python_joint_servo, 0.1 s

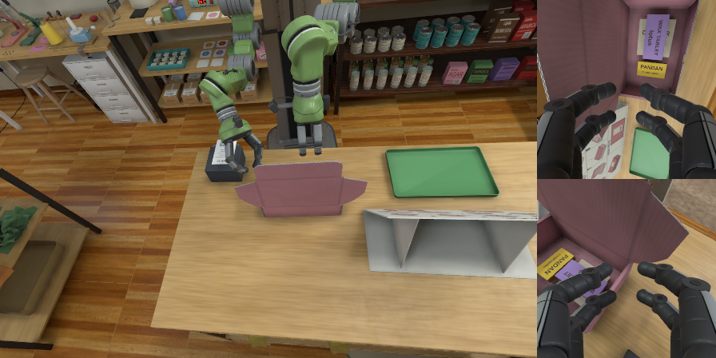R joints 9 -10 80 54 51 -92 80, 678 -191 169, 73 28 -62, 47 -87 16, 27, tips 18 -23 146, 18 20 145, -18 19 145, -18 -20 145. L joints -20 69 34 17 44 -133 65, 707 -14 266, 26 -1 -97, -97 5 -26, 25, tips 18 21 145, 18 -19 145, -18 -20 145, -18 20 145. Torso joints 635. Base. Camera 1170 -58 829, -55 -10 -83, 3 99 -14
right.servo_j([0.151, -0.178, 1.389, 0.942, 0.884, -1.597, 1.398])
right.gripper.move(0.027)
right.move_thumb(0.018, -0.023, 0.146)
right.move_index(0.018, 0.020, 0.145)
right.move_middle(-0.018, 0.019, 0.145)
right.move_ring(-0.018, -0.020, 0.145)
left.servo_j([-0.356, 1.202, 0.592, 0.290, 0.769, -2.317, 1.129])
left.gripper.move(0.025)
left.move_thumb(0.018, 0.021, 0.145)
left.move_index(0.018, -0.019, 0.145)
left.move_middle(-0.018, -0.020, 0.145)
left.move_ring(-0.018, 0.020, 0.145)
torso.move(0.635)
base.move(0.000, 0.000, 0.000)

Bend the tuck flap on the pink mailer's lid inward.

right.servo_j([0.041, -0.257, 1.382, 0.983, 0.601, -1.459, 1.674])
right.gripper.move(0.033)
right.move_thumb(0.018, -0.025, 0.147)
right.move_index(0.018, 0.025, 0.147)
right.move_middle(-0.018, 0.025, 0.147)
right.move_ring(-0.018, -0.025, 0.147)
left.servo_j([-0.350, 1.400, 0.390, 0.314, 0.684, -2.202, 1.030])
left.gripper.move(0.029)
left.move_thumb(0.018, 0.023, 0.146)
left.move_index(0.018, -0.023, 0.146)
left.move_middle(-0.018, -0.023, 0.146)
left.move_ring(-0.018, 0.023, 0.146)
torso.move(0.637)
